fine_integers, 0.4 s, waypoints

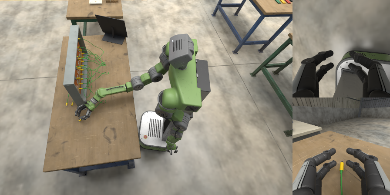R 714 219 903, 54 78 -31, 82 -57 0, 26, tips 18 -21 147, 18 21 146, -18 20 147, -18 -21 147. L -146 275 411, -27 11 -96, 96 1 -27, 40, tips 18 28 147, 18 -28 147, -18 -28 147, -18 28 147. Base. Camera 227 656 2112, -2 -50 -87, -99 -11 8
71430,21859,90261,-19272,-10088,-14065,2589,1846,-2084,14657,1842,2105,14649,-1842,2029,14691,-1842,-2114,14674,-14647,27485,41114,-20336,-20125,1677,3987,1842,2783,14657,1842,-2804,14657,-1842,-2802,14658,-1842,2786,14656,0,0,0

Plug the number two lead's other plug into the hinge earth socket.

71138,21465,86697,-18975,-10432,-13828,2095,1846,-1919,14688,1842,1937,14716,-1842,1937,14672,-1842,-1895,14705,-14630,27486,41122,-20330,-20119,1680,4034,1842,2799,14661,1842,-2845,14619,-1842,-2845,14619,-1842,2832,14618,17,5,0
